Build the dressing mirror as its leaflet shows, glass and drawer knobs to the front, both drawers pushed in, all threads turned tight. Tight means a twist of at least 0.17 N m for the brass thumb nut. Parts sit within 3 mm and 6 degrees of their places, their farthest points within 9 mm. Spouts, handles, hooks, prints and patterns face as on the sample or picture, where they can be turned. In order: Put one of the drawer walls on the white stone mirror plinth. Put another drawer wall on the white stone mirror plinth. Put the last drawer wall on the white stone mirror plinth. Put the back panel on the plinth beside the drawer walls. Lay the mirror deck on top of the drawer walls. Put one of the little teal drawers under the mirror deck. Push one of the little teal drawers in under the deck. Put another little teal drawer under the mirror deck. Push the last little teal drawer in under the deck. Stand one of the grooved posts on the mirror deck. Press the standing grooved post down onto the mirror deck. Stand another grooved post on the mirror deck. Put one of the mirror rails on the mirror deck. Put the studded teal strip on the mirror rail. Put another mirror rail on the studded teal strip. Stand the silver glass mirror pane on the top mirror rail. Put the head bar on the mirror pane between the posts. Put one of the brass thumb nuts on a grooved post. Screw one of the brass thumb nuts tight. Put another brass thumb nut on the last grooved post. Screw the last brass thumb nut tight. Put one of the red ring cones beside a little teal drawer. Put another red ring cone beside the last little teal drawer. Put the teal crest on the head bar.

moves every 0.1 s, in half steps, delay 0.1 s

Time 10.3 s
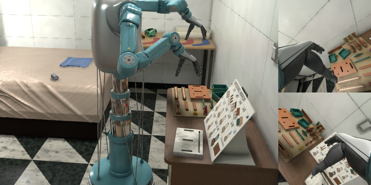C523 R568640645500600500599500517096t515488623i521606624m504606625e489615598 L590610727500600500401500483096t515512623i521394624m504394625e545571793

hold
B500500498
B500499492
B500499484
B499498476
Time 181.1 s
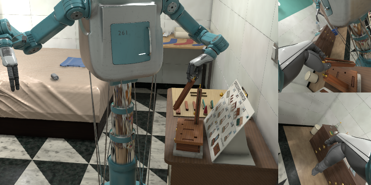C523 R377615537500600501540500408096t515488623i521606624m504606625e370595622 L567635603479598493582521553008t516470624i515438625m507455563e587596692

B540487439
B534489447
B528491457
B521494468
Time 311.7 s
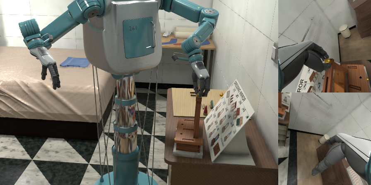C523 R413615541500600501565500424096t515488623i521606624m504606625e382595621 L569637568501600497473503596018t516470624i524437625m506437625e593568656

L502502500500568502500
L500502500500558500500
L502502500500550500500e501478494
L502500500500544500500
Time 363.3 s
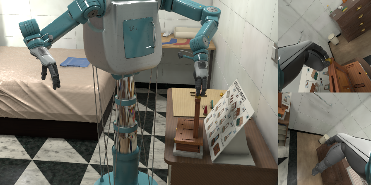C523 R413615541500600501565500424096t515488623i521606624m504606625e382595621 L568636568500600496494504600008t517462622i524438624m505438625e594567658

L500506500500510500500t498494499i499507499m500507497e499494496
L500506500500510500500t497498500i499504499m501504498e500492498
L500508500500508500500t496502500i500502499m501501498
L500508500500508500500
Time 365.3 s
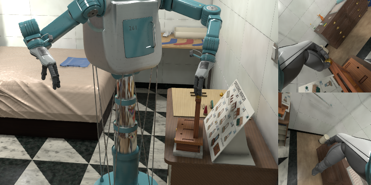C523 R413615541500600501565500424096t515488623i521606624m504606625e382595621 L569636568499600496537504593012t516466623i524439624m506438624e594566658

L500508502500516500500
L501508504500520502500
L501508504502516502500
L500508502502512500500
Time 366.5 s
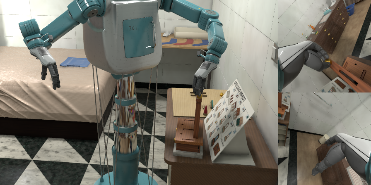C523 R413615541500600501565500424096t515488623i521606624m504606625e382595621 L569636568498600497561504579013t516466623i524439624m506437624e591571655

L498508502500524500500
L498508502500524500500t498499500
L500508502502526500500
L500508502502526500500
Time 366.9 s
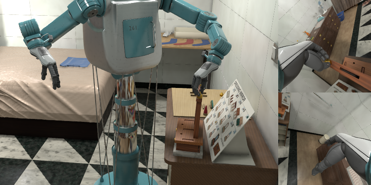C523 R413615541500600501565500424096t515488623i521606624m504606625e382595621 L569636568497600497574504567013t516466623i524439624m506437624e587573652

L500508502502524500500m500503499
L500508500502524500500
L500508500502522500500
L498508500500518500500
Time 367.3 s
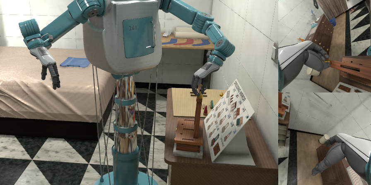C523 R413615541500600501565500424096t515488623i521606624m504606625e382595621 L569636568497600498585504553012t516466623i524439624m506438624e582573646

L498508502500510500500
hold
L500508502
hold
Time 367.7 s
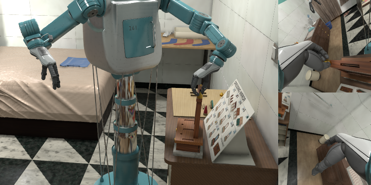C523 R413615541500600501565500424096t515488623i521606624m504606625e382595621 L569636568497600498589504546012t516466623i524439624m506438624e579573644

hold
L500500498500500500500
hold
hold
Lt498497499
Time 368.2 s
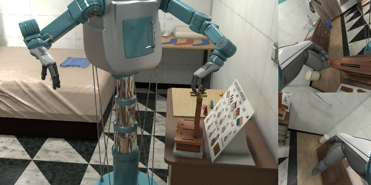C523 R413615541500600501565500424096t515488623i521606624m504606625e382595621 L569635568497600497589504546012t516466624i524439624m506438624e579572644

L500500500
hold
Lt498498500
hold
hold
Lt499497499m500502500
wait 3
L500506500502490500500t499499500m500501500
L500512502502476500500t500499500m500500499
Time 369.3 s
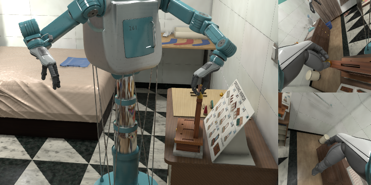C523 R413615541500600501565501424096t515488623i521606624m504606625e382595621 L569635568497600498588504547011t515465624i524439624m506439624e580572644

L502512502502458500500t500501500i500499500m500499500
L502512502502446500500t501501500i500498500m500498501
L502510500500444502500t501503500i500497500m500497501
L500508500500446502500t501504500i500497500m500498500e536486535
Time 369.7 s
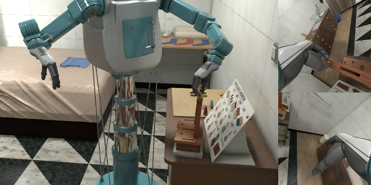C523 R413615541500600501565500424096t515488623i521606624m504606625e382595621 L569636568498600498569503572014t514466623i524438624m507437624e589573654

L498508500500452502500t501509501i500495501m500494500
L497506503498456500500t501510501m500493501
L498502500498458500500t501509501i500496501m500493501
L500498500500460500500t500503500m500498500
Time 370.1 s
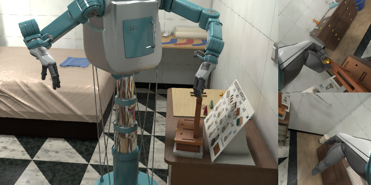C523 R413615541500600501565501424096t515488623i521606624m504606625e382595621 L569637568499600497544503590026t515474624i524433625m507432625e593570658

L498498500500462502500t500499500m500501500
L498500500500462502500
L498500500500458500500
L500500500500452500500
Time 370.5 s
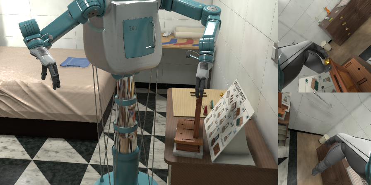C523 R413615541500600501565501424096t515488623i521606624m504606625e382595621 L569637568499600497514503599030t516476624i524431626m507430625e595566658

L500500500500444500500
L500500498500442500500
L498500498500450500500e485514487
L500500498500464500500
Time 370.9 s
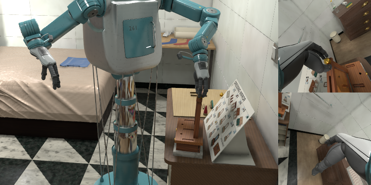C523 R413615541500600501565501424096t515488623i521606624m504606625e382595621 L569637568500600497479503598030t516476624i524431626m507430625e593570658

L500500500500482500500
hold
hold
hold
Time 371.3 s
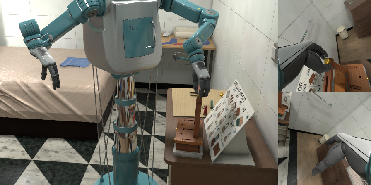C523 R413615541500600501565501424096t515488623i521606624m504606625e382595621 L569637568501600497463503593030t516476624i524431626m507430625e591571656

L504500499
L508500498
L508500498
hold
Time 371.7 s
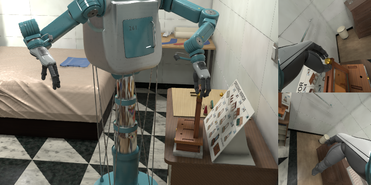C523 R413615541500600501565501424096t515488623i521606624m504606625e382595621 L570637568501600497464503593030t516476624i524431626m507430625e592571656

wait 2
L500500498t500495500i500506500m500505500
L502500498500502500500t500489500m500511500
L502500498i500506500
L502500500500504500500t500501500i500501500m500505500
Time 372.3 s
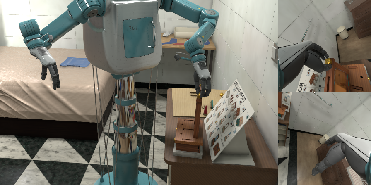C523 R413615541500600501565501424096t515488623i521606624m504606625e382595621 L570637567501600497465503593019t515471625i524435626m507437625e592571656

L502500500500504500500t500494498i499504499m500502499
L502502500500506500500t501481494i499510497m499507496
L500500500500510500500t503470489i498514495m499511494
L500500500500514500500t503468487i498516494m499512494
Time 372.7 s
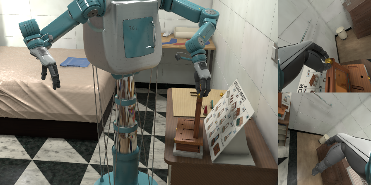C523 R413615541500600501565501424096t515488623i521606624m504606625e382595621 L571637567501600497467503594018t515471625i524437626m506439625e592570656

L500500500500518500500m499512495
L500502500500522500500i497517494
L500504500500524500500t503474489i497516494m500510495
L500506500500526500500t503486495i497513496
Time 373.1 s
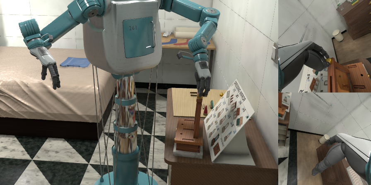C523 R413615541500600501565500424096t515488623i521606624m504606625e382595621 L570636567500600497479503598007t515462622i525438625m505441625e593569658

L500506500500526500500t501492498i498511497m501507496e504488501
L500506500500524500500t500496499i498509497m501505497
L500506500500524500500t498501501i498507498m501501499
L500506500500526498500t497502501i498506498m500500499
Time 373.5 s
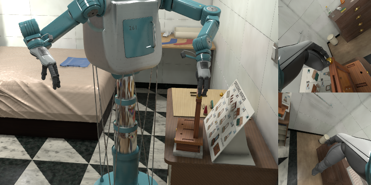C523 R413615541500600501565501424096t515488623i521606624m504606625e382595621 L570636567499600497497503600008t517463622i525437626m506442625e594567658

L500506500500526498500
L500510502500524500500i499504499
L498510502500524500500t497498499i500502499
L499510504502526500500
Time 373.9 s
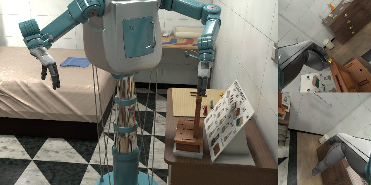C523 R413615541500600501565500424096t515488623i521606624m504606625e382595621 L570635567499600496515504599010t517466624i523440625m506442624e595565658

L498510502502526500500
L498508502502524500500
L498508502500524500500i500502500
L499508504500526500500
